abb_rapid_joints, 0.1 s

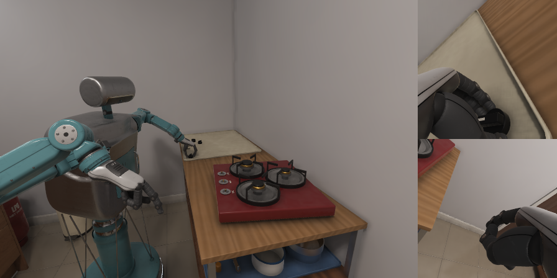R joints 124 102 -81 130 -97 85 -144, 403 -440 233, 0 0 -100, 99 -17 0, 0, tips 32 78 95, 29 110 121, 5 40 64. L joints 95 106 -106 133 38 -54 72, 387 463 20, 0 0 -100, -91 -42 0, 32, tips 15 -22 124, 21 -71 126, 4 -68 126. Torso joints 195. Base. Camera 626 -828 529, -7 95 -29, 100 6 -5
T_ROB_R: MoveAbsJ [123.8,102.1,-81.1,129.7,-97.0,85.1,-143.9], vmax, fine, tool0;
T_ROB_R: g_MoveTo 0.0;
T_ROB_R: Set_thumb [32.4,77.8,94.8];
T_ROB_R: Set_index [29.4,110.4,120.8];
T_ROB_R: Set_middle [5.3,39.9,64.0];
T_ROB_L: MoveAbsJ [95.0,105.9,-105.9,133.4,37.5,-54.1,72.0], vmax, fine, tool0;
T_ROB_L: g_MoveTo 32.5;
T_ROB_L: Set_thumb [15.3,-21.9,124.5];
T_ROB_L: Set_index [21.2,-70.6,125.6];
T_ROB_L: Set_middle [3.9,-68.2,125.5];
Set_torso [195.4];
Set_base [0.0,0.0,0.0];

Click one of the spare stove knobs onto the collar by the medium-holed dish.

T_ROB_R: Set_thumb [32.3,77.8,94.8];
T_ROB_R: Set_index [29.3,110.3,120.9];
T_ROB_R: Set_middle [5.3,39.9,63.9];
T_ROB_L: MoveAbsJ [95.0,105.9,-105.7,133.6,37.7,-54.4,72.0], vmax, fine, tool0;
T_ROB_L: g_MoveTo 15.5;
T_ROB_L: Set_thumb [17.3,-46.3,117.6];
T_ROB_L: Set_index [20.1,-55.3,121.5];
T_ROB_L: Set_middle [3.9,-62.0,122.6];
